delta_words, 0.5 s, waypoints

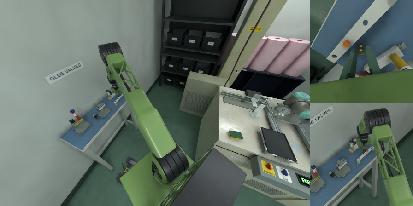R -438 852 923, 0 100 0, -81 0 -59, 26. Base. Camera 877, 0 73 69, 100 0 0

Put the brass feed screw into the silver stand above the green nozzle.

R down 3 tipaway 0 close 16
